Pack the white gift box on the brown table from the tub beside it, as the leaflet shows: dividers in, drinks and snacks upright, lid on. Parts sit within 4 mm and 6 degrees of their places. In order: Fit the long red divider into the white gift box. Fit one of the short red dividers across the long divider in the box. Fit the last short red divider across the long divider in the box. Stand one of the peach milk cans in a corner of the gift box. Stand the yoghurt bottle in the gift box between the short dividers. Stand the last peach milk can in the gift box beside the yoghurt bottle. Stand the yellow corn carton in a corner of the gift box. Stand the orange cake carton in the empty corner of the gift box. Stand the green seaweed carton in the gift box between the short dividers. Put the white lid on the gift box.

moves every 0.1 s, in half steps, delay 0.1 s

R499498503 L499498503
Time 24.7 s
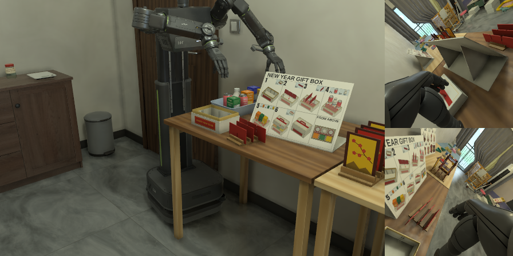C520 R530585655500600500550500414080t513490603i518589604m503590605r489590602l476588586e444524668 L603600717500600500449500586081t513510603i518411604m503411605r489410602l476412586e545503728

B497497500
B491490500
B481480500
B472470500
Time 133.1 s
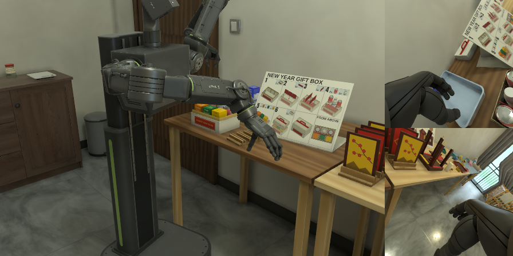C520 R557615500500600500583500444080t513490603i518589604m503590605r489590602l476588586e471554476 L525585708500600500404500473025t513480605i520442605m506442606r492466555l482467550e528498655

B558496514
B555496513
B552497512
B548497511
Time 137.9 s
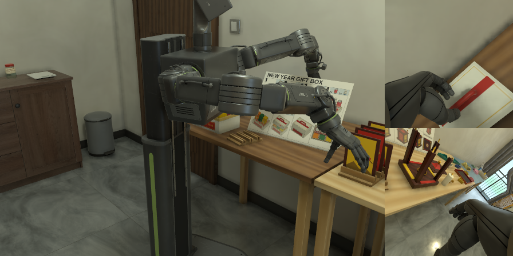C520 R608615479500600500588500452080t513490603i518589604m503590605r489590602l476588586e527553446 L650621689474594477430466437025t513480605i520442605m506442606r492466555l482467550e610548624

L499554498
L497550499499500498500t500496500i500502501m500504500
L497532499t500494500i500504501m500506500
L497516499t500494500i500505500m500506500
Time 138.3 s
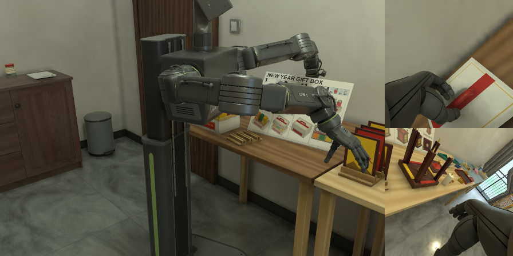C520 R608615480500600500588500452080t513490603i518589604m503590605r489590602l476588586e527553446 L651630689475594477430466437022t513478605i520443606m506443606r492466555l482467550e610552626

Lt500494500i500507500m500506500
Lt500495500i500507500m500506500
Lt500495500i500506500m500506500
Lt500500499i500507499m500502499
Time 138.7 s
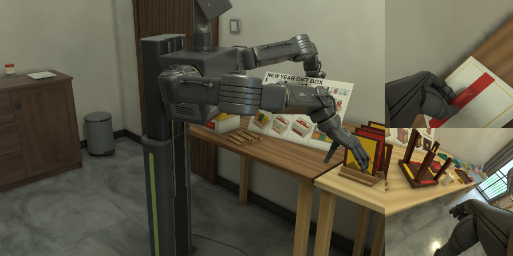C520 R608615479500600500588500452080t513490603i518589604m503590605r489590602l476588586e527553446 L651631689475594477430466437010t513472605i520450606m506450606r492466555l482467550e610554626

Lt500494498i499504498m499503498l500500499
Lt501489496i499504498m499504497r500500498l500500498
Lt501486496l501500498
Lt501488497i499504499r500500497l501500498
Li499505498l501499498
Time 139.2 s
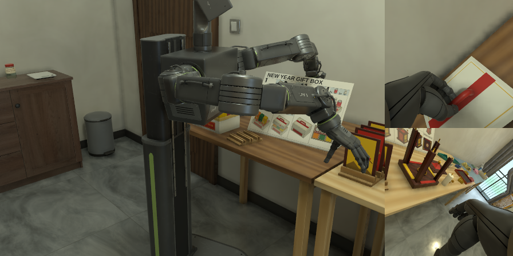C520 R608615479500600500588500452080t513490603i518589604m503590605r489590602l476588586e527553446 L651631689475594477430466437008t513472605i520452606m505451605r492466554l482467549e610554626

L497496499i499506498m500505498r500500498
L497492499r500500498l500500498
L497478499
L497456499r500500498l500500498
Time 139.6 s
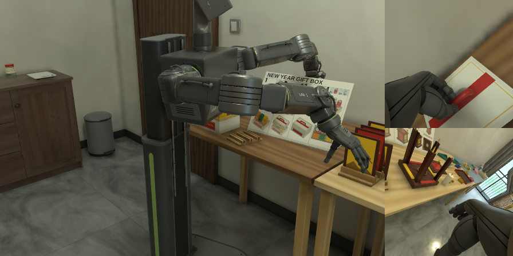C520 R608615479500600500588500452080t513490603i518589604m503590605r489590602l476588586e527553446 L651631689475594477430466437008t513471605i520451606m505451605r492466552l482466547e610554626

L497426499
L496394500r500500498l500499498
L495374498e488436488
L495368498
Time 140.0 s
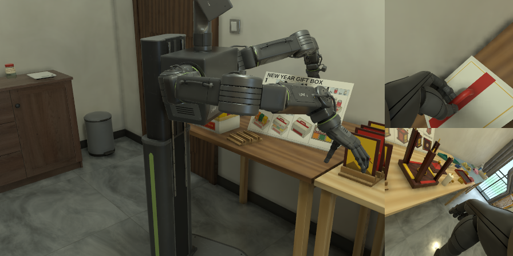C520 R608615479500600500588500452080t513490603i518589604m503590605r489590602l476588586e527553446 L651620689475594477430466437008t513471605i520451606m505451605r492466549l482466545e610548624

L489378510r500499499l500499499
L478396528
L458416553
L438434575
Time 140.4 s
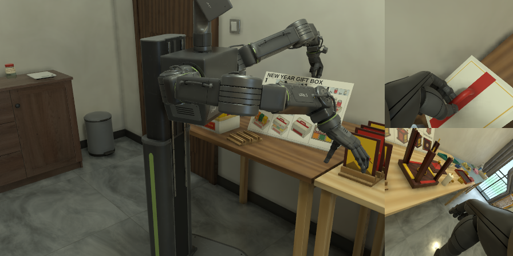C520 R608615479500600500588500452080t513490603i518589604m503590605r489590602l476588586e527553446 L650599690475594477430466437008t513471605i520451606m505451605r492465548l482465543e607538624

L420448588r499499499
L409460593
L401466590500502500500
L395472587
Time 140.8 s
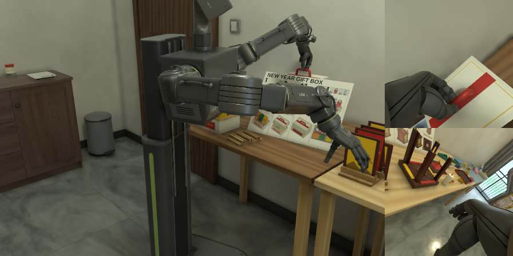C520 R608615480500600500588500452080t513490603i518589604m503590605r489590602l476588586e527553446 L638590704475594477430466438008t513471605i520451606m505451605r491465547l482465543e601534634

L390476580
L384480574
L378482566e455484550
L374484557e454480544
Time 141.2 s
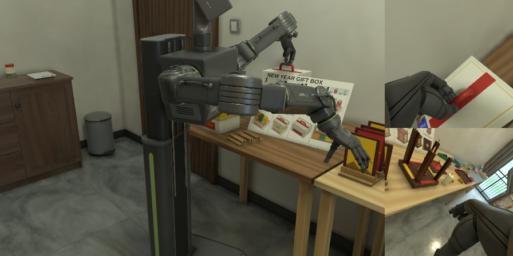C520 R608615480500600500588500452080t513490603i518589604m503590605r489590602l476588586e527554446 L619585719475594477429466438008t513471605i520451606m505451605r491464547l482465543e594532645

L368488544
L364490530
L362494516
L363496500
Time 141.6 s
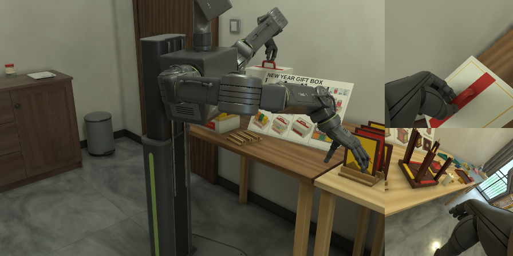C520 R608615480500600500588500452080t513490603i518589604m503590605r489590602l476588586e527553446 L597583727475594477429466438008t513471605i520451606m505451605r491464547l482465543e586528651

L363498485
L366502468
L368504454
L375508439
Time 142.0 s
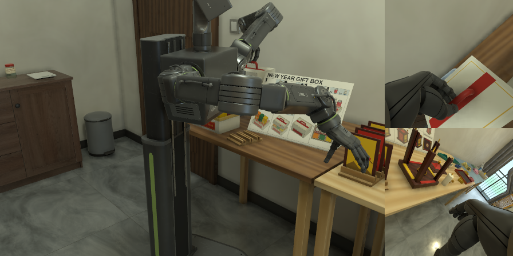C520 R608615480500600500588500452080t513490603i518589604m503590605r489590602l476588586e527553446 L574584725475594477429467438008t513471605i520451606m505451605r491464547l482465543e581522652

L380510428e479460479
L389514417499502503500e479460474
L396516410
L402520403
